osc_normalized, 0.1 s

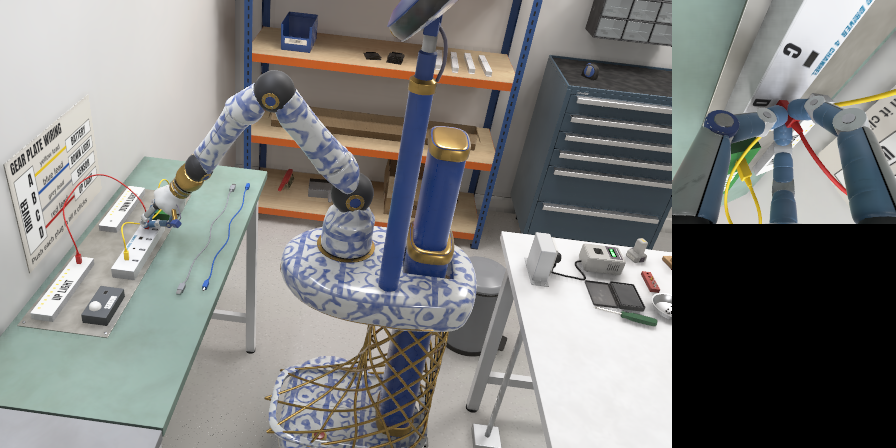R 617 -17 903, 60 -2 -80, 80 1 60, 3, tips 0 -5 143, 12 6 145, -10 4 145. Base. Camera 44 1389 1895, 3 -84 -55, -99 -9 9

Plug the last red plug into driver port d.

[0.000, 0.000, 0.000, 0.000, 0.000, 0.000, 0.75, 0.000, 0.000, 0.000, 0.000, 0.000, 0.000, 0.000, 0.000, 0.000, 0.000, 0.000, 0.000]
